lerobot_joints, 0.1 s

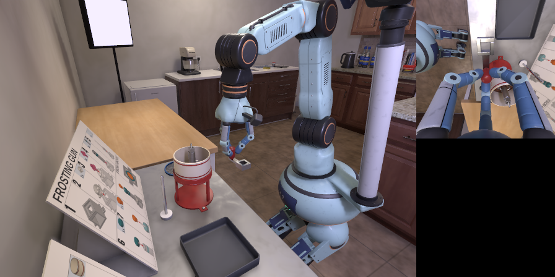R joints -29 -5 104 -6 72 44, 333 167 221, 0 -2 -100, 97 -23 1, 14, tips 0 -13 146, 14 8 146, -13 8 146. Torso joints 190. Base. Camera 492 681 498, -16 -89 -42, -98 18 -2
{"j1.pos": -29.0, "j2.pos": -4.7, "j3.pos": 103.7, "j4.pos": -6.3, "j5.pos": 72.3, "j6.pos": 43.6, "grip.pos": 10, "thumb_x.pos": 0.0, "thumb_y.pos": -13.4, "thumb_z.pos": 146.0, "index_x.pos": 14.0, "index_y.pos": 8.0, "index_z.pos": 146.0, "middle_x.pos": -12.7, "middle_y.pos": 7.7, "middle_z.pos": 145.9, "t1.pos": 190.1, "forward.pos": 0.0, "left.pos": 0.0, "turn_left.pos": 0.0}

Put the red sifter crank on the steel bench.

{"j1.pos": -31.7, "j2.pos": -3.3, "j3.pos": 110.4, "j4.pos": -6.5, "j5.pos": 64.4, "j6.pos": 47.2, "grip.pos": 0, "thumb_x.pos": 0.0, "thumb_y.pos": 2.2, "thumb_z.pos": 137.3, "index_x.pos": -5.8, "index_y.pos": -3.4, "index_z.pos": 133.0, "middle_x.pos": 6.7, "middle_y.pos": -3.7, "middle_z.pos": 133.2, "t1.pos": 190.1, "forward.pos": 0.1, "left.pos": -0.1, "turn_left.pos": 0.0}
